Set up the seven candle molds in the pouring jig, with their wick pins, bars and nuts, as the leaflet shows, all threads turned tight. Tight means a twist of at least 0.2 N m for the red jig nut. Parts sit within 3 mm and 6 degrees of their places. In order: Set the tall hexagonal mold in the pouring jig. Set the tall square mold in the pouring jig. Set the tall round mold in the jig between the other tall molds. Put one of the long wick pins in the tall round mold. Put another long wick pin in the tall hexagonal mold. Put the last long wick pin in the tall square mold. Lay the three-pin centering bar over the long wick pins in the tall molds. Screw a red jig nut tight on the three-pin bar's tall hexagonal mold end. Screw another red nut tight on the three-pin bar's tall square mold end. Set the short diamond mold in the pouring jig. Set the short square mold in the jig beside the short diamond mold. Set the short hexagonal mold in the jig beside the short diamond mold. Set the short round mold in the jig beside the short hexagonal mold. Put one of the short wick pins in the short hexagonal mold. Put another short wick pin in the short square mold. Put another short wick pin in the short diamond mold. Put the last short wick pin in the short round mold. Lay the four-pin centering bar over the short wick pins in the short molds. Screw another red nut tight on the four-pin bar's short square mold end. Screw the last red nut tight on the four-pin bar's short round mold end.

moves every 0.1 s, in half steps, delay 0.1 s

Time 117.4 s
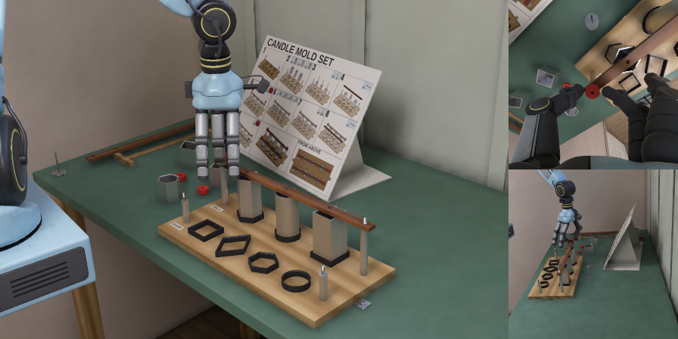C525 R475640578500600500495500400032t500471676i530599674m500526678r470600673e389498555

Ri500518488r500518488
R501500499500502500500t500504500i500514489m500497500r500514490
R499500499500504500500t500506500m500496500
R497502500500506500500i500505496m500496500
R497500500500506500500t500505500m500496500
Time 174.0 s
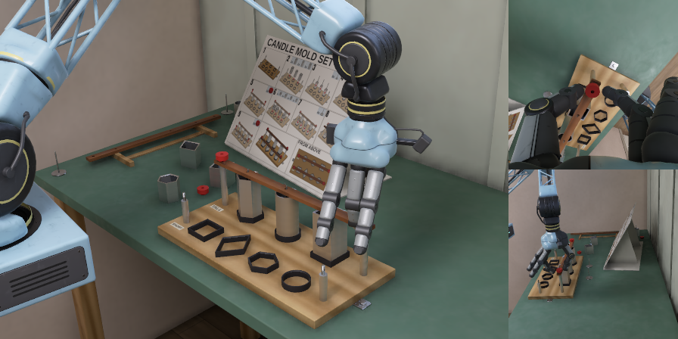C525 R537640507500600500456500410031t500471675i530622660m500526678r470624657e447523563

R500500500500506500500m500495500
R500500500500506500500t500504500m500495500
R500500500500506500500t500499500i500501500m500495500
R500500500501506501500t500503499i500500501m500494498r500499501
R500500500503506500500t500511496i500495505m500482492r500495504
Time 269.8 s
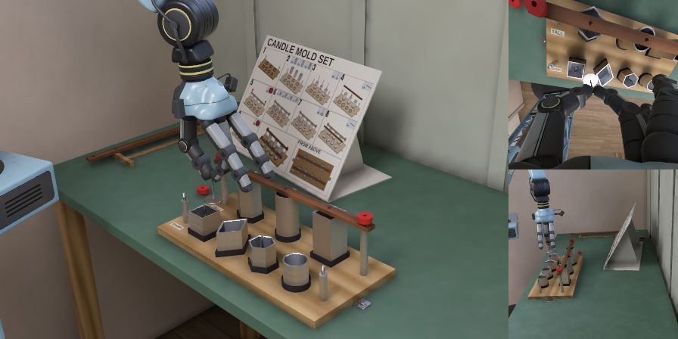C525 R473633540507600494577491437000t500487676i530607670m500509679r470606671e389484577

R536512463500500497500
R519504479
hold
hold
hold
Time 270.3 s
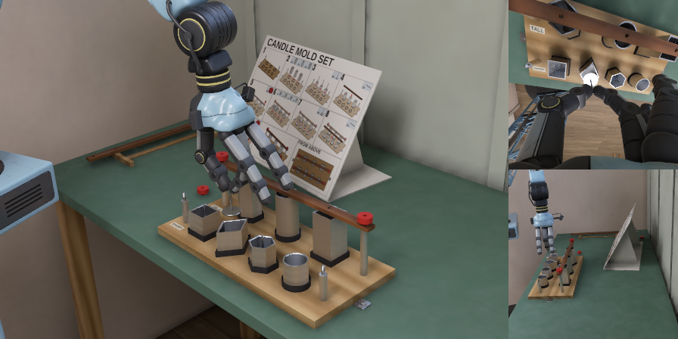C525 R480635534508599494577490437000t500487676i530607670m500509679r470606671e399487577

R503518500
R501532501
R500536500
R500530500
R500534500
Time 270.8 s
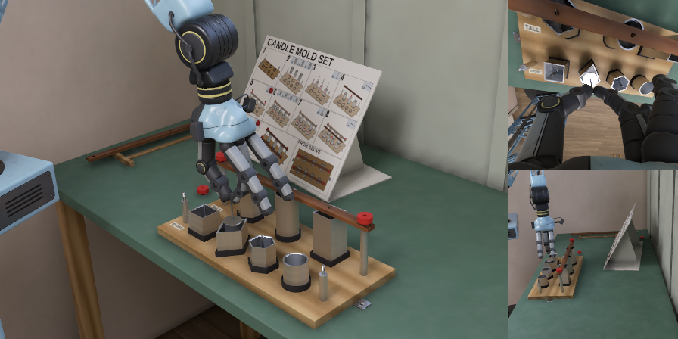C525 R480641534508599493577490437000t500487676i530607670m500509679r470606671e403489578

R500544500
R500550500
R499544499
R499526499
hold
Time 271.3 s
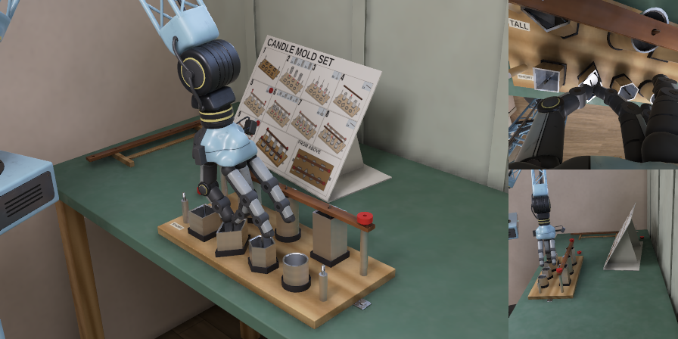C525 R480653534508599493577490437000t500487676i530607670m500509679r470606671e412494578

hold
hold
Rt500503499i500499500m500494498
R500500500t500501499m500498499
Rt500499500i500501500m500501500
hold
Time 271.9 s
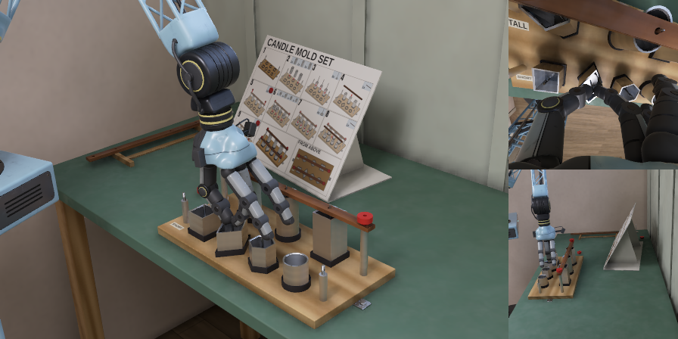C525 R480653534508599494577490437000t500487676i530606670m500510679r470606671e413494578

Rt500499500m500501500
Rt500499500
Rt500497500i500499500m500503500
Rt500496500
Rm500503500
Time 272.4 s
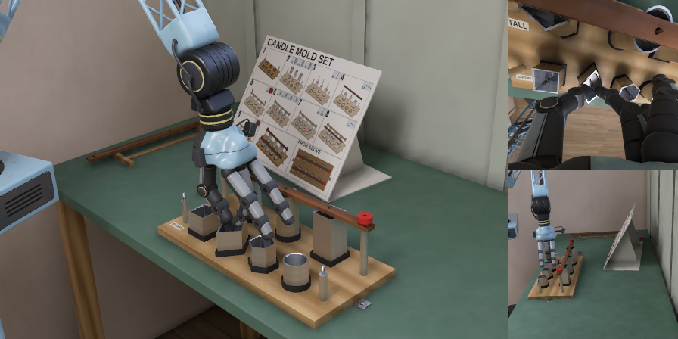C525 R480653534508599494577490437005t500484676i530607671m500513679r470606671e413494578

R500490503t500499500i500508495r500508495
R500468506500498500500t500496500i500513491m500503499r500513491
R500448524500490500500t500498500i500513490r500514490
R496440561500474500500i500509492r500511491e428474508
R496442594500460500500i500506495
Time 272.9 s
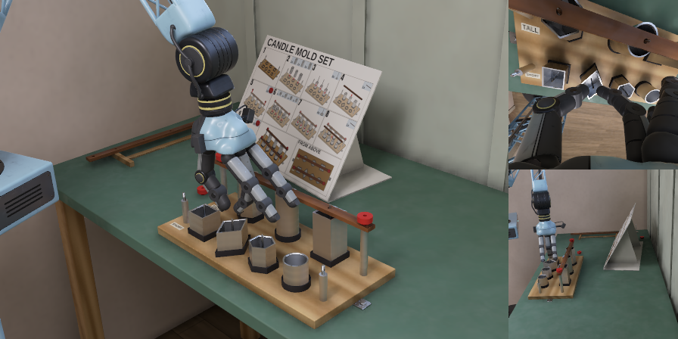C525 R480645538509599494580490441013t500480676i530619662m500516678r470619662e407491578

R494444614499452501500i500504497r500504496
R496446618499450501500i500502498
R495448622500448500500
R496452623500448500500i500501499
R495458625501448501500i500505496e463490496
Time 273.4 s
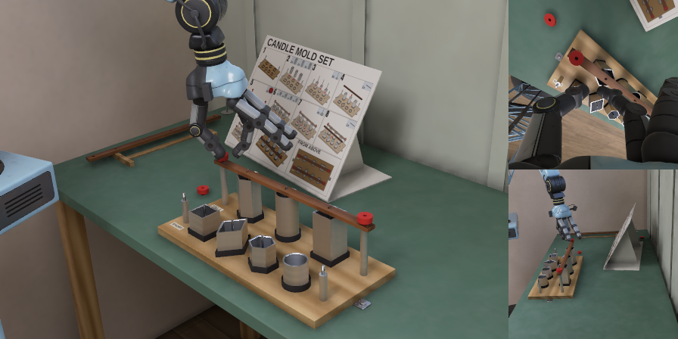C525 R479631568511599498598489482013t500480676i530621660m500517678r470624657e388484577

R496464626501446501500i500505496e473494503
R495468628501446501500i500502498
R493468626501446501500
R496468626501446501500
R496468626501446499500i500502498
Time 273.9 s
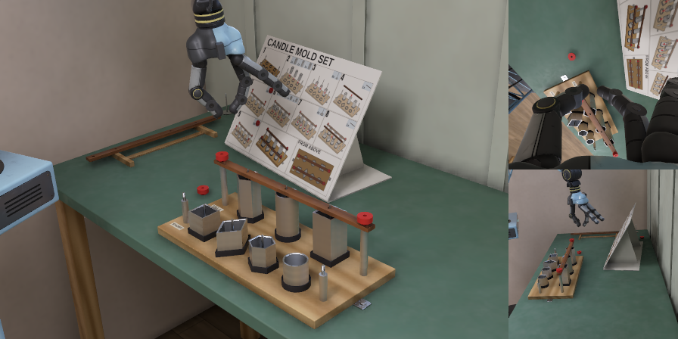C525 R478621601510600503595490530013t500480676i530623659m500517678r470624657e381483578

R496470626501446499500
R495470628503446500500e504514528
R498470628501446501500i500503497
R498468628501446501500
R496468626503448500500
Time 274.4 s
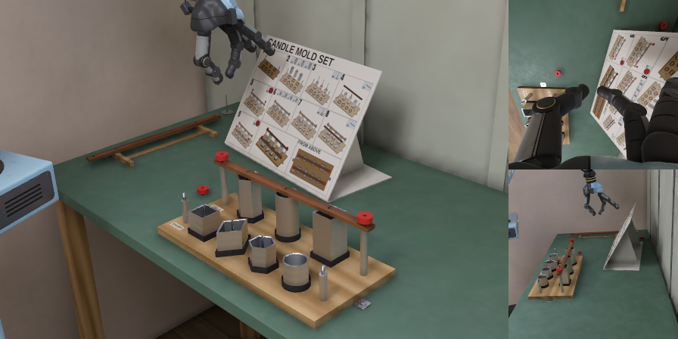C525 R477613635507600506569490572013t500480676i530622659m500517678r470624657e381486584

R496472626503448500500
R495482628503446500500
R498500628501446501500
R499532620501450501500e534554563
R500560613503452500500e537562569
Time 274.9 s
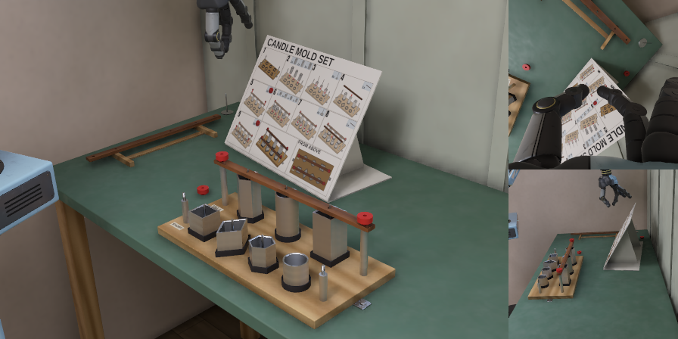C525 R475609668503600509527491596013t500480676i530622659m500517678r470624657e388494595

R497574611503454500500
R500574608503454500500
R498574609503454500500
R498576609503454500500
R498574609504454498500
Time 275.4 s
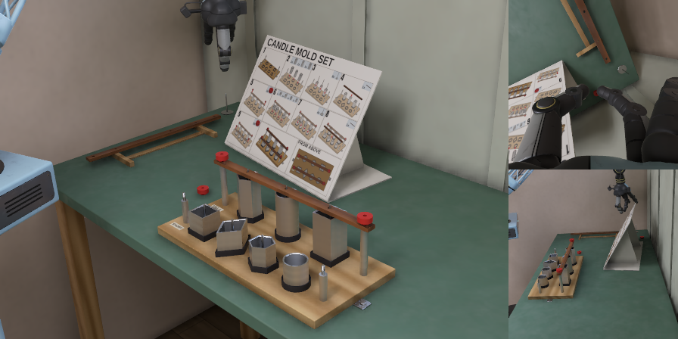C525 R474628697498600509484491598013t500480676i530622659m500517678r470624657e399513613

R500574608504456498500
R498572606503456500500
R499568596503460500500e548610546
R501554576503468500500e540594531
R501536552503478500500
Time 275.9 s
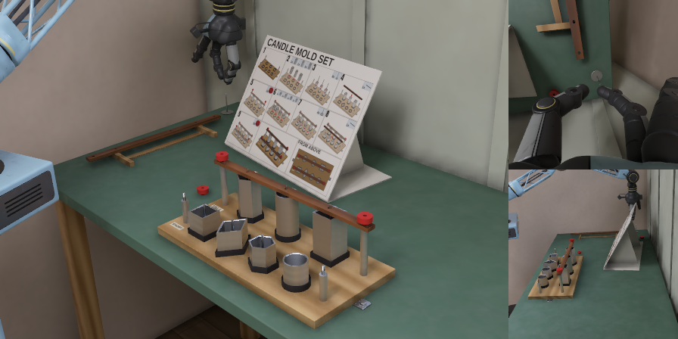C525 R473646724494600508448490585013t500480676i530622659m500517678r470624657e411540628

R500518527
R500508508
R501500499501500499500
hold
R500504500
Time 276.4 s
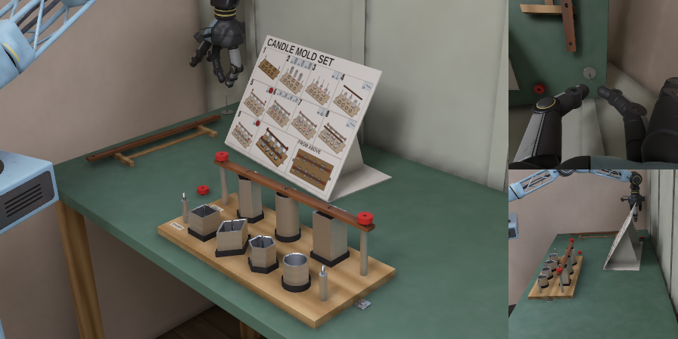C525 R474649729494599508442490581013t500480676i530622659m500517678r470624657e414550632

R500512500
R500524497
R500538497
R500542497
R500536500
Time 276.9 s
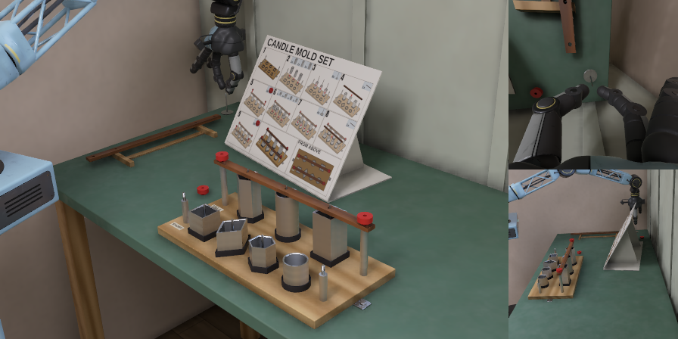C525 R474655729494600508442490581013t500480676i530622659m500517678r470624657e414552632

R500526500
hold
R501504499
hold
R500500500
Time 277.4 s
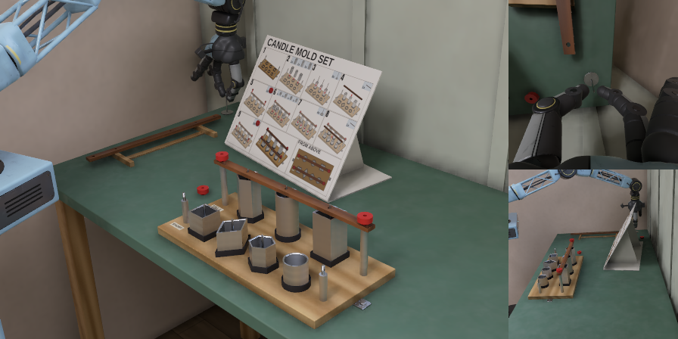C525 R474660729494599508442490581013t500480676i530622659m500517678r470624657e415554633

Rt500503500i500503498m500498500
Rt500506500m500495500
Rm500495500
Rt500506500m500495500
Rt500506500m500495500
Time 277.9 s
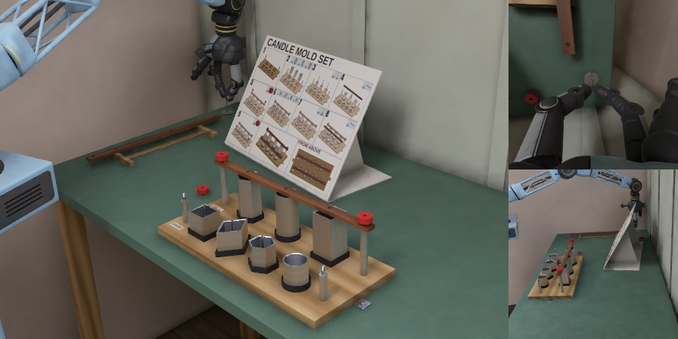C525 R474660729494599508442490581004t500485676i530624657m500513678r470624657e415554633

Rt500505500m500494500
Rt500503498i500498502m500495497r500499502
Ri500493506m500493496r500494505
Rt500503497i500493506r500493506
Ri500492506m500495498r500492506
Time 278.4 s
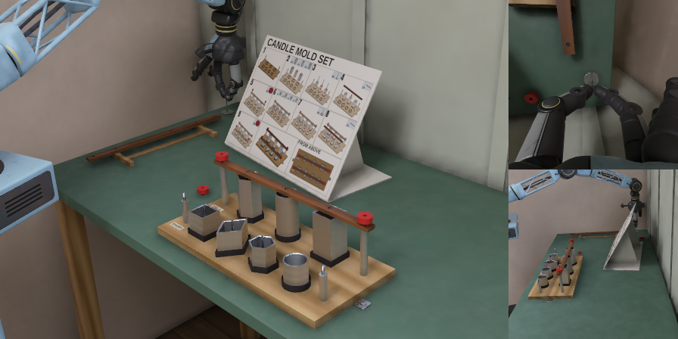C525 R474660729494599508442490581000t500487676i530621660m500510678r470621660e415554633

Ri500492506r500492506
Ri500492506r500492506
Ri500492505r500493505
R500494497r500493504
R497474489t500503499i500496502r500495503
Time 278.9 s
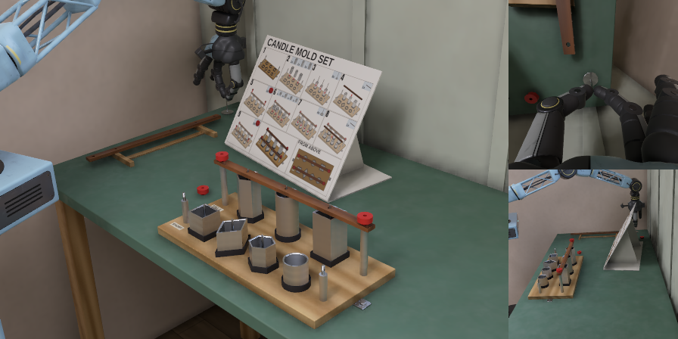C525 R474660729494599508442490581000t500488675i530609669m500510678r470610668e415554633

R493452475
R485442448e469414475
R477446425500502500500e460394464
R471454407e461388451
R472464394e466392442
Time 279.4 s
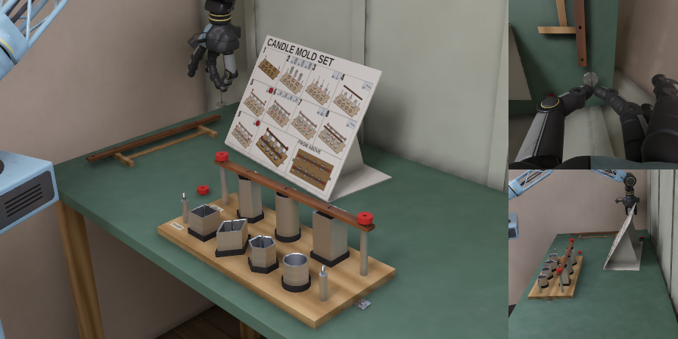C525 R470648717494599509442489581000t500487676i530606670m500510678r470606671e409537627

R470472384499502501500
R469472377497504500500
R468472371
R470472370497502500500
R472474370e474424425
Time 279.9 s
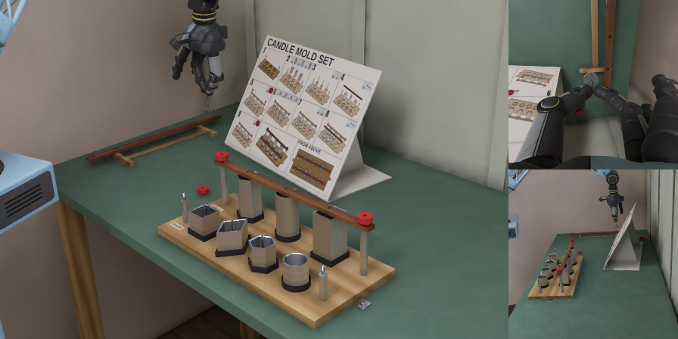C525 R461641685495599509444489582000t500487676i530606670m500510678r470606671e401510609

R478474369497504503500e474432425
R481474369
R484474369497502500500
R487474369497502500500
R492474369
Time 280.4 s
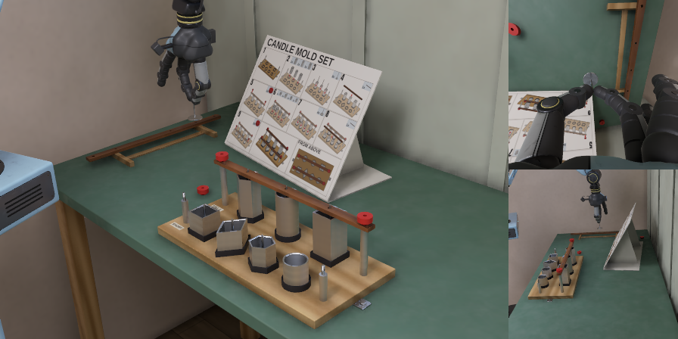C525 R456634651495599510446489583000t500487676i530606670m500510678r470606671e394491587

R499474367499504501500
R505474367
R509472368497502500500
R513474369496502502500e477474433
R521474370496504502500e480478439
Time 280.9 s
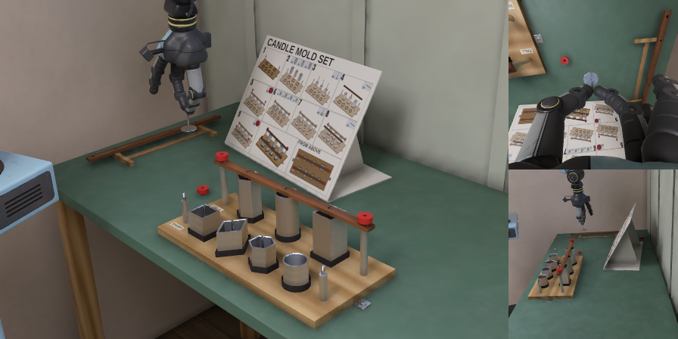C525 R456627617495599510448489584000t500487676i530606670m500510678r470606671e389480565

R526474370
R535472369497502500500
R539474371499504501500
R543480375
R549494374497502500500
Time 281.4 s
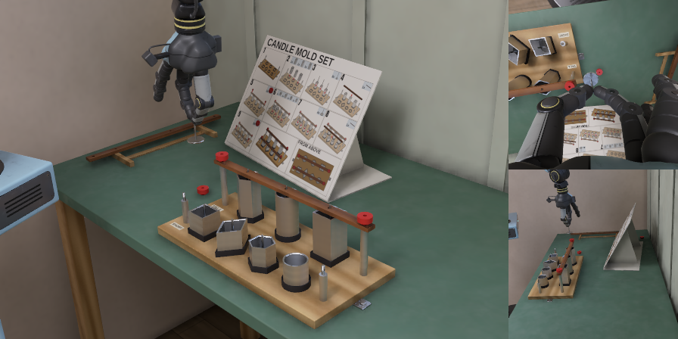C525 R463620583495599510450488586000t500487676i530606670m500510678r470606671e385475548

R553508376497502500500
R559518378497504500500
R564522379
R564524382499504499500
R565524384
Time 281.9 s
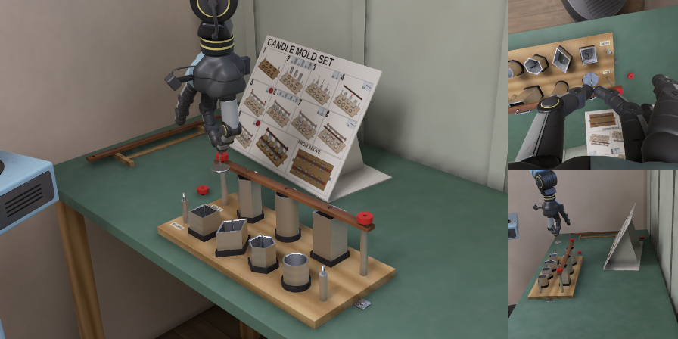C525 R477623551494599510452488587000t500487676i530606670m500510678r470606671e394476545

R567526385497502497500e575526503
R571526386497502497500e581530500
R570526388499504499500e583534492
R571526389
R571526392499502499500
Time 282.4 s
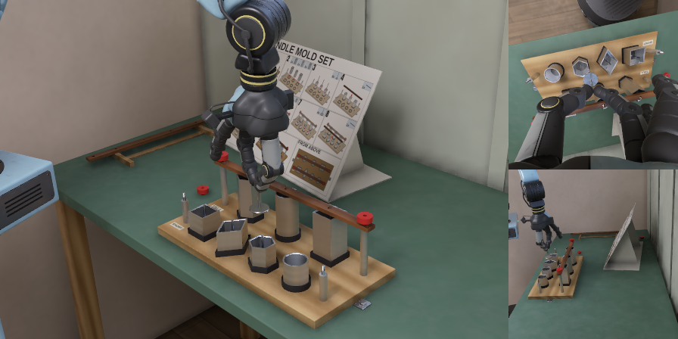C525 R495630521495599510454489588000t500487676i530606670m500510678r470606671e414483544

R563526406499502499500
R547520427
R530512455
R513504480
hold
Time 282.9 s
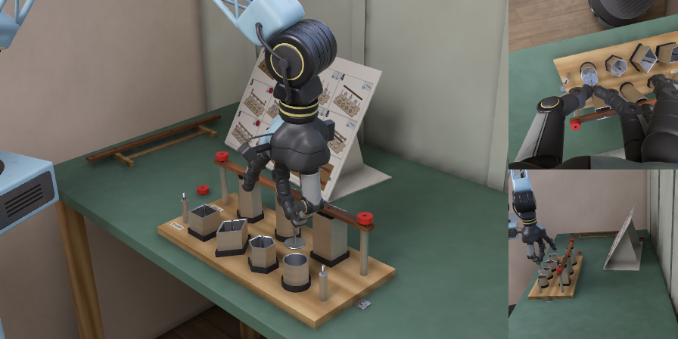C525 R507635502494599510455488589000t500487676i530606670m500510678r470606671e431493537

hold
hold
hold
R499516501
R496532502
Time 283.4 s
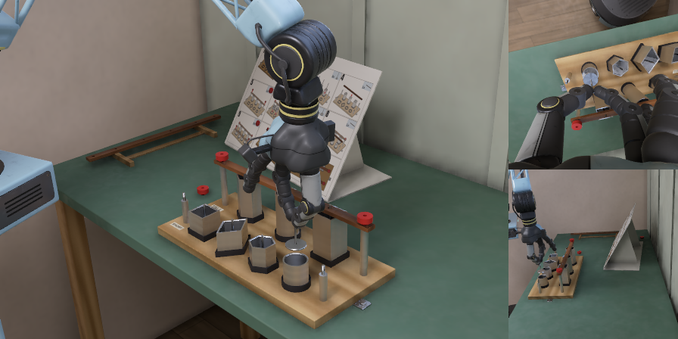C525 R507636502495599510455489589000t500487676i530606670m500510678r470606671e432493537

R496538502
R499532501e519514506
R499536501
R500544500
R501548499
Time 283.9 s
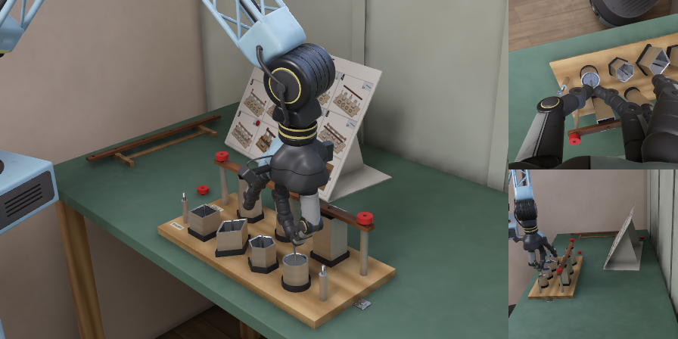C525 R507646502495599510455489589000t500487676i530606670m500510678r470606671e437496537

R499544499
R499528501
hold
hold
hold
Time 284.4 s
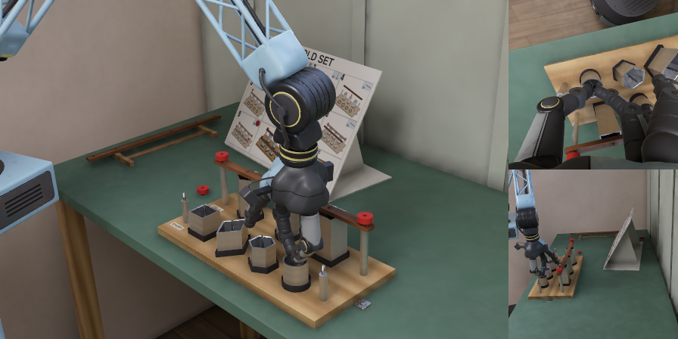C525 R507653502495599510455489589000t500487676i530606670m500510678r470606671e442500536

Rt500502499i500499501m500496498
Rt500501500i500499500m500499500
Rt500499500i500500499m500501500
R500500500i500501499
Rt500499500m500501500
Rt500499500i500501500m500501500
Rt500498500m500502500
hold
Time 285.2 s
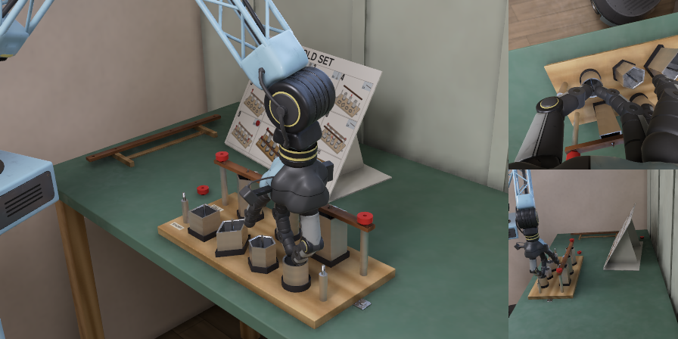C525 R507653502495599510455489589003t500486676i530607669m500512678r470606671e442500536

R500498500i500508495r500508495
R500486500t500499500i500511493m500501500r500512492
R500472500i500511493r500511492
R499460501t500499500i500508494r500509493
R499458501i500506495r500507494
R500472500r500506495
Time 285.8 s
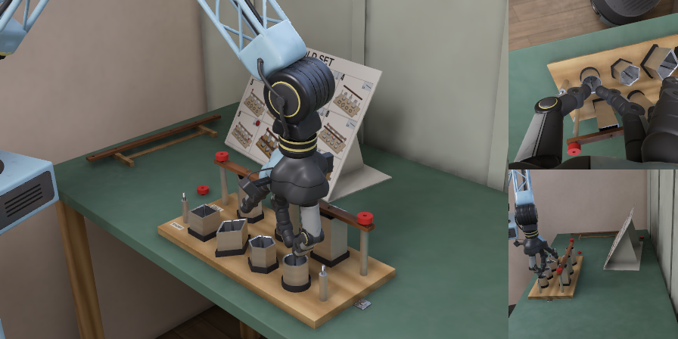C525 R507648502495599510455489589007t500484676i530620661m500514678r470618662e438498536

R500490500i500505496
Ri500505496
Ri500503497r500501499
Rt500499500m500501500
Rt500489504i500496502m500511503r500496503
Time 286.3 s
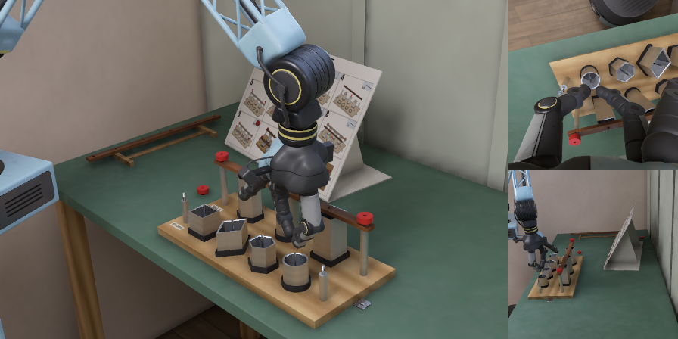C525 R507645502495599510455489589007t500483676i530623658m500514678r470624658e436496536

Rt500466508i500489508m500534507r500485511
Rt500443505i500478514m500550506r500477516
Rt500438497i500482511m500554499r500472517
Rt500453492i500490505
Rt500474493m500528493
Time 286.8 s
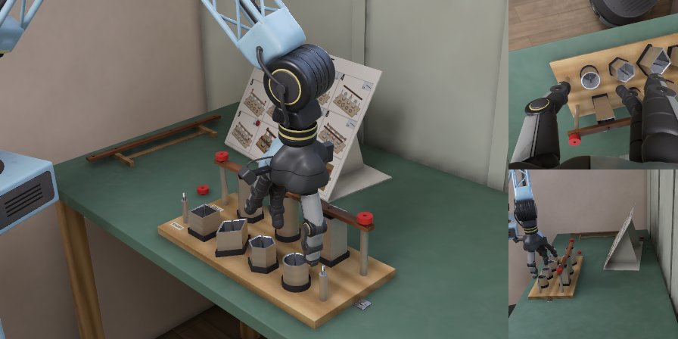C525 R507645502495599510455489589105t500435683i530597677m500563685r470602672e436496536

Ri500503497
Rt500494498i500504498
R497498503t500498499i500498498m500501499r500497500
R491486519t500503499i500495498m500496499r500494500
R481474542500498500500t500507500i500492498m500492500r500492500e467480524
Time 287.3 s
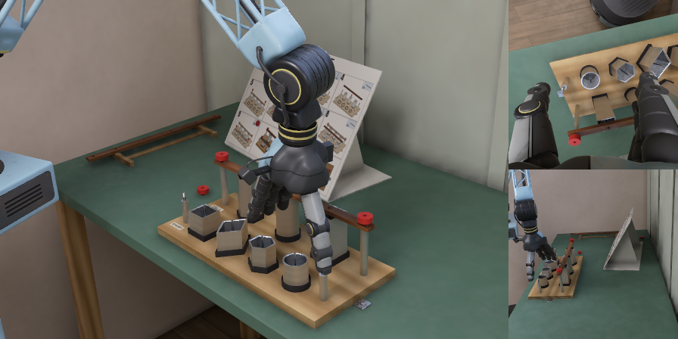C525 R507645502495599510455489589152t500409676i530590680m500589679r470590678e436496537

R467466572t500509500i500492498m500491500r500491500e448468537
R457466598500496500500t500510500i500492499m500490500r500490500e434464540
R450468611500496500500t500509499i500491499m500490499r500490499e428462537
R446472616499496501500t500507499i500490499m500490499r500490499
R448474617499496501500t500506500i500490500m500490500r500490500
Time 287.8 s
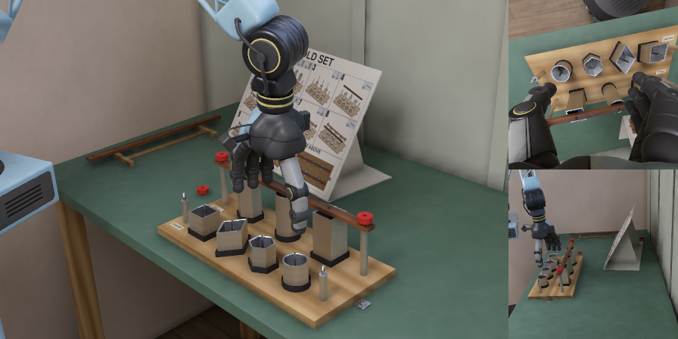C525 R498637522496599509453490588129t500422677i530575678m500574679r470575678e422488545

R448478617501496501500t500506500i500490500m500490500r500489500
R448480617501496501500t500507500i500489500m500489500r500489500
R448482617501494501500t500508499i500489500m500489500r500489500
R446484619t500509499i500489500m500489500r500489500
R448486617500496500500t500509499i500489500m500489500r500488500
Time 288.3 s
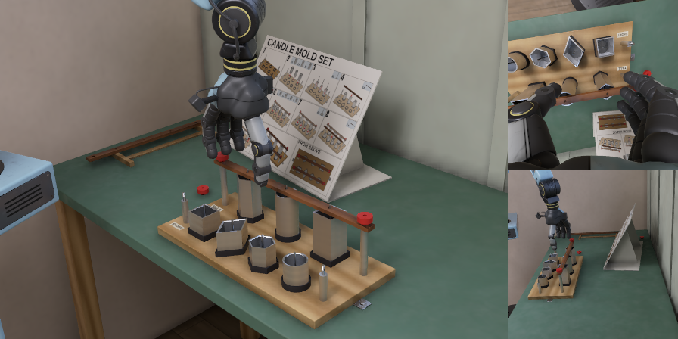C525 R484631553495600508450490586104t500431676i530559678m500558678r470558678e405481551

R448486617500494500500t500509500i500488500m500489500r500488500e454490523
R446486619501494501500t500510500i500488500m500488500r500488500
R446486619501496501500t500511500i500488500m500488500r500489500
R448490617501496501500t500511500i500488500m500488500r500489500
R448498617501496501500t500510500i500488500m500488500r500488500
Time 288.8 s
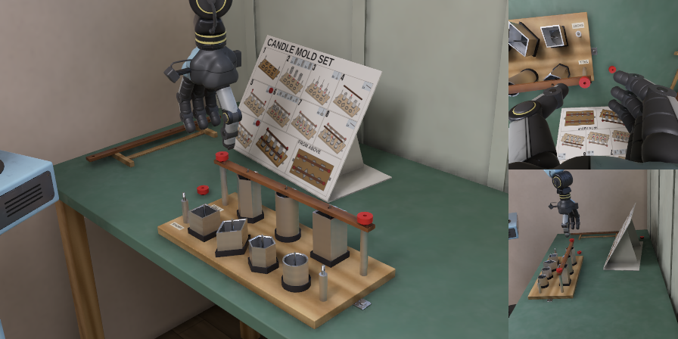C525 R470627584495600508446491584073t500444676i530541678m500541678r470541678e393478556

R446510619501496501500t500511500i500489500m500488500r500488500
R448526614501496501500t500511500i500495500m500495500r500495500
R450538611500496500500t500512500i500495500m500495500r500496500
R452546610500496500500t500512500e500524568
R450546611503496500500t500512500m500498500r500498500e498528571
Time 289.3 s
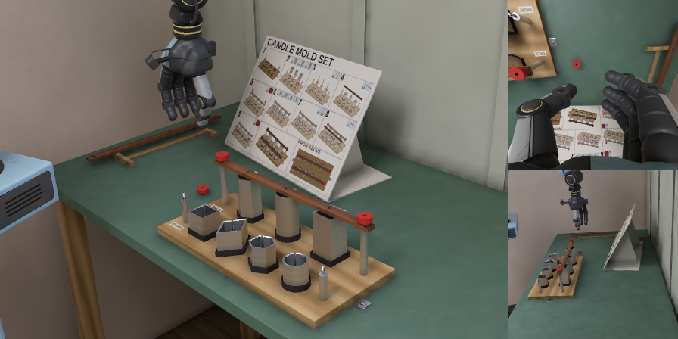C525 R457632614495600507444492582045t500460676i530528678m500528678r470528678e390481567

R450546611503494500500t500502500i500498500m500498500r500498500
R452546610t500502499i500497499m500498499r500497499
R452546610501496499500t500502500i500500501m500500499r500499500
R450546611501496499500t500501500i500501500
R452546610501496501500t500504499i500499500m500499500r500499500
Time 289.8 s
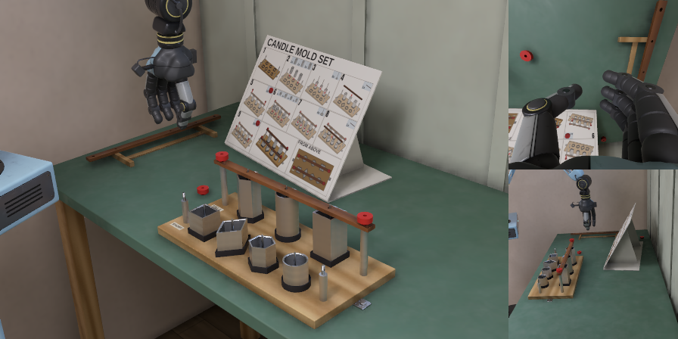C525 R444644644495600506440492580033t500468675i530525678m500524677r470525678e389489587

R452546610501496501500t500501500i500501500m500501501r500501500e488546576
R453546608503496500500t500499500i500501500e482548573
R454544601501496499500t500502500i500499500m500499500r500499500
R464534581t500503500
R477524558503498500500
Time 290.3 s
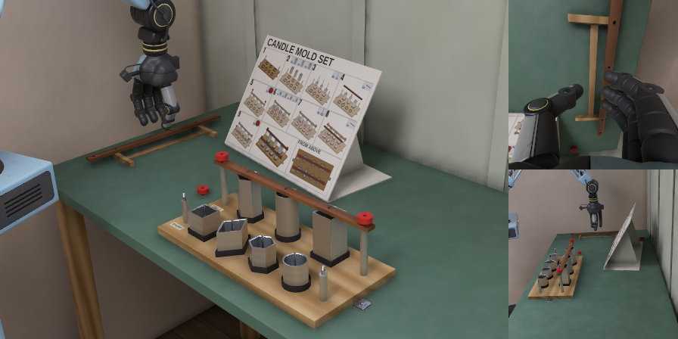C525 R431656672495600505438492578032t500470675i530526678m500525678r470525678e386502606

R487512529t500500501i500501500m500501500r500501500
Rt500500501
hold
hold
hold
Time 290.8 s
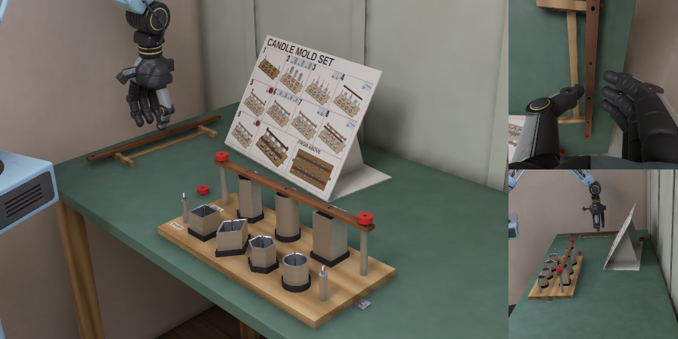C525 R427659680495600506437492577030t500472676i530525678m500525678r470525678e385506611

hold
R503518497
R505538494
R505548494
R503542497
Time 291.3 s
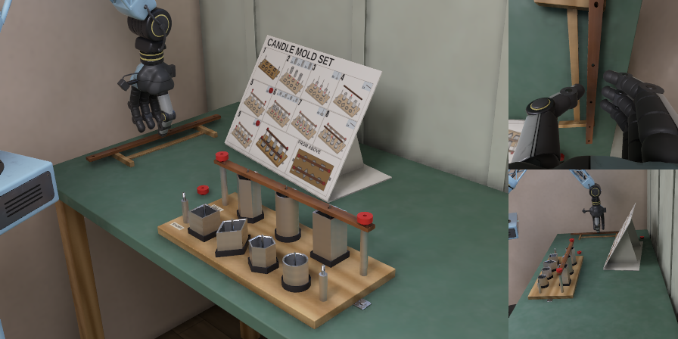C525 R428664679495600506437492577030t500472676i530526678m500525678r470525678e386507612

R499526499
R500510500
hold
Rt500499500
Rt500501500i500498500m500499500r500499500
Rt500505500i500495500m500495500r500495500
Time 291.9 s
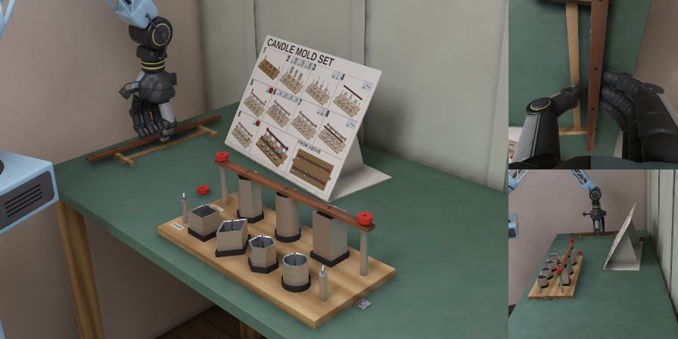C525 R428668679495600506437492577029t500473676i530526678m500525678r470525678e388510615

Rt500508500i500492500m500492500r500492500
Rt500510500i500495500m500490500r500490500
Rt500504500i500495500m500495500r500495500
Rt500501500i500498500m500499500r500499500
Rt500507497i500496498m500496498r500497498
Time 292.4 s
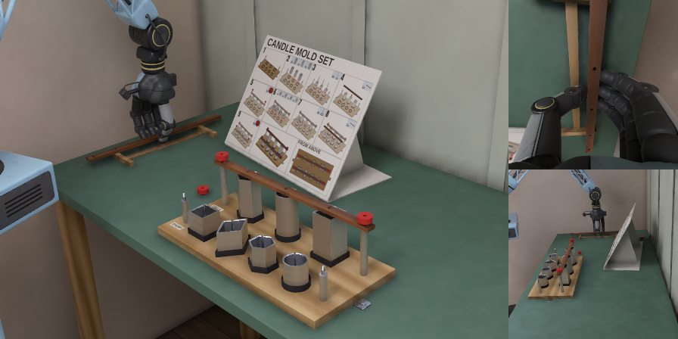C525 R428669679495600506437492577017t500478676i530519678m500518679r470518678e388510615

Rt500515494i500493497m500492497r500493497
Rt500521491i500490496m500489496r500489496
hold
Ri500489496m500489496
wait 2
R501476496
R505448488e483470474
R515424462e484450453
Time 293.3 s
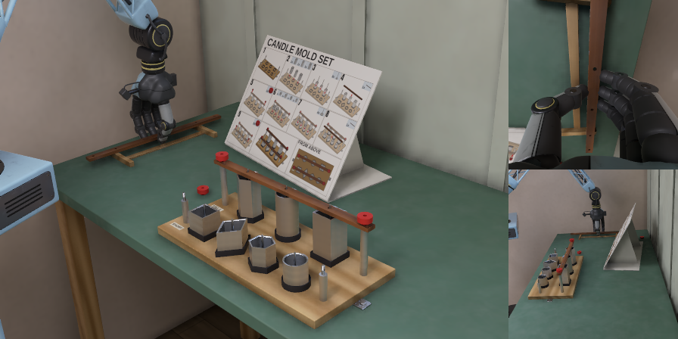C525 R428668679495600506437492577014t500480675i530518678m500518678r470518678e388509614

R524414438
R533410419
R533410413
R531412412
R534416409
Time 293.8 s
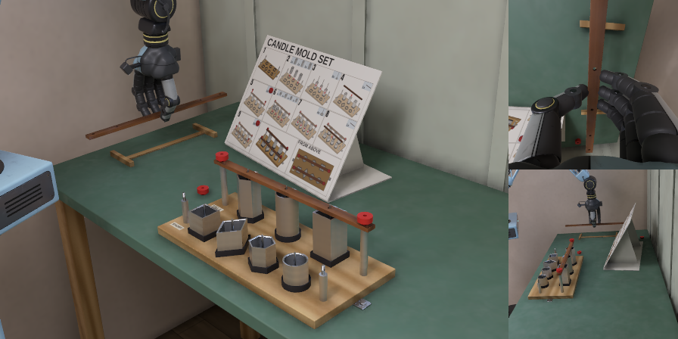C525 R435646663495600507437491577014t500480675i530518678m500518678r470518678e386494596

R540438399
R544462389e501468433
R547482383
R547490380
R546494377497506500500
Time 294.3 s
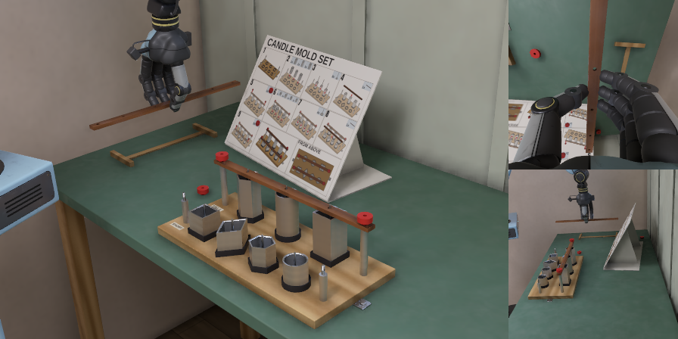C525 R445632636495600507437491577014t500480675i530518678m500518678r470518678e385483575

R545494379497516500500
R544494380497534500500
R547494380499550499500
R547494380500556500500
R547494380499558501500
